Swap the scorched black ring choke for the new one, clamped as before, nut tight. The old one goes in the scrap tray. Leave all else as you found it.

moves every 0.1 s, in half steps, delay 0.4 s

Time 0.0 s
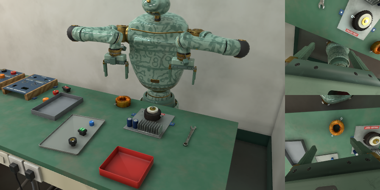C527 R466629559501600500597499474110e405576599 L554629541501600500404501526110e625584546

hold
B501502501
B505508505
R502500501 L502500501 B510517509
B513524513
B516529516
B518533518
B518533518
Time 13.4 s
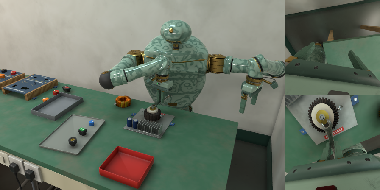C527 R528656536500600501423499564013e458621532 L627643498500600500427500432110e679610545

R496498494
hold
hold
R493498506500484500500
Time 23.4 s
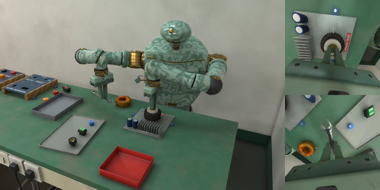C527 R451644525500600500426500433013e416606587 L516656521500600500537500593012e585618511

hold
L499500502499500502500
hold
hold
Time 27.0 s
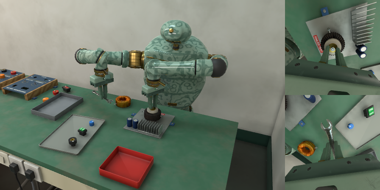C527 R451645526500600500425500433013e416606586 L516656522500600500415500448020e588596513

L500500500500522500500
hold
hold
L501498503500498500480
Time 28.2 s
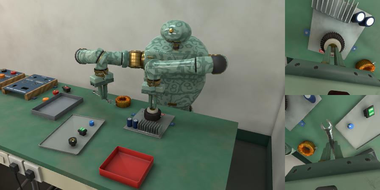C527 R451644525500600500426500433013e416606586 L516656521500600500405500532012e588593514

L499498502500392500500
L499498502500392500500
L499498502500394500500
L501498503502396501500
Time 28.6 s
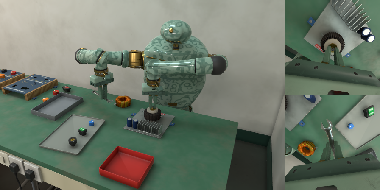C527 R451644526500600500425500433013e416606587 L516656522501600500402501480012e588594513

L501498503502394501500
L501498503503394499500e498522495
L501498503501396498500
L501498503501396498500
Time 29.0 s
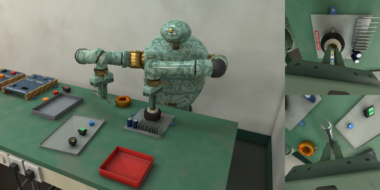C527 R451644526500600500425500433013e416606587 L516656521500600500447500415012e588597512

L502498505503396499500
L502498505503394499500
L502498505503394499500
L502498505503394499500e497528496
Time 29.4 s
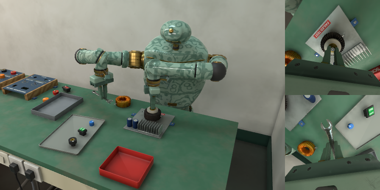C527 R451645525500600500425500433013e416607586 L516656521500600500525500403012e588601511

L502500505503396499500
L500500504503396499500
L500500504503394499500
L500500504503394499500
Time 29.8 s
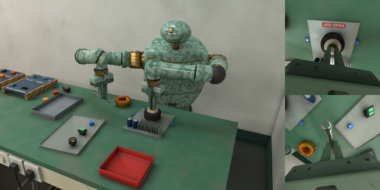C527 R451645525500600500425500433013e416607586 L516656521500600499587500451012e588604511

L500500504503396499500
L500500504502396501500
L500500504500396500500e493534501
L498500504503394499500
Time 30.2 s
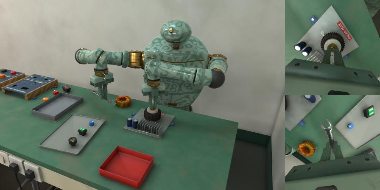C527 R451644525500600500426500433013e416606586 L516656521500600500596500529012e587609510

L498500504503396499500
L498500504502402501500
L499500502502440501500
L499500502502480501500
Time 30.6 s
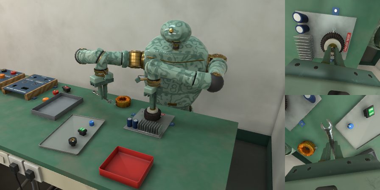C527 R451644526500600500425500433013e416606587 L516655521500600499546501589012e586615510

hold
L499500502500500500500
hold
L499500502500502500510
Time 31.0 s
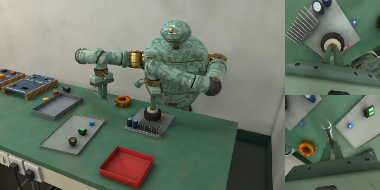C527 R451644526500600500425500433013e416606587 L516655522500600500482500598012e585620511

L499500502500502500508
hold
hold
L500500500500508500500
L500500500499544502500
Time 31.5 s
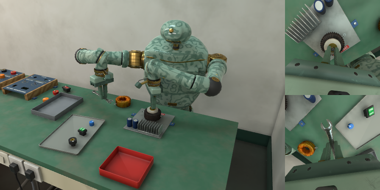C527 R451644526500600500425500433013e416606586 L516655522500600500480500598016e585620511

L501498503499584502500
L501496503499602502500
L499498502499606502500
L500498500499604502500
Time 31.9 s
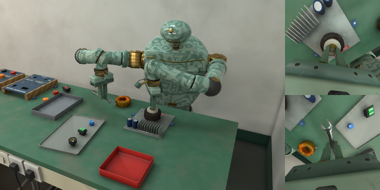C527 R451644526500600500425500433013e416606587 L516656522500600500483500598020e585620511

L502498501497606501500e503478499
L501498503497606501500
L499498502500604500500
L500498500500606500500
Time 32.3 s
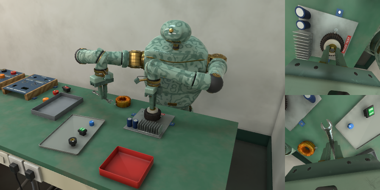C527 R451644526500600500425500433013e416606587 L516656522500600500551500586020e586614510

L502498501499604502500
L501498503499604502500
L499498502499606502500
L499498502499604502500
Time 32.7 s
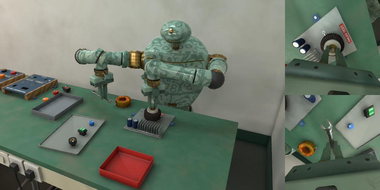C527 R451645526500600500425500433013e416607586 L516656522500600500598500522020e587609510

L502498501499604502500e501488503
L502498501499606502500
L499500502499604502500
L499500502499606502500
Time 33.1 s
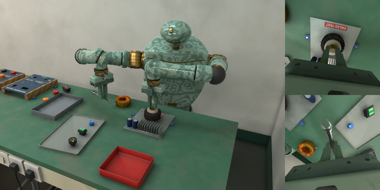C527 R451644526500600500425500433013e416607586 L516656522500600500584500445020e588603511

L500498500497604501500
L502496501497606501500
L501498503500606500500
L501500503500604500500
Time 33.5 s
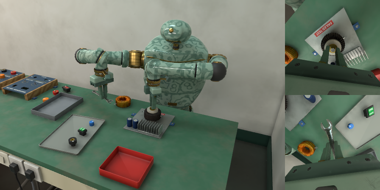C527 R451644526500600500425500433013e416606587 L516656522500600500518500402020e588600512

L499498502499606502500e499494502
L500498500499606502500
L500498500499606502500
L501498503497606501500
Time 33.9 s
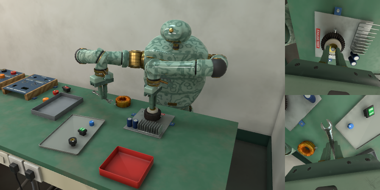C527 R451644526500600500426500433013e416606587 L516656522500600500442500418020e588596513

L501498503498598499500
L499498502500560500500
L500500500500520500500
hold
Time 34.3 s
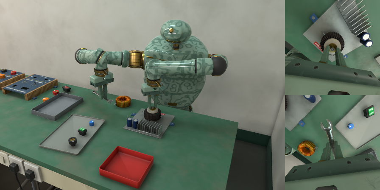C527 R451645526500600500425500433013e416606587 L516656521500600500401500485020e588594513

L501498503500500500500
L501498503500500500480
hold
L497498501
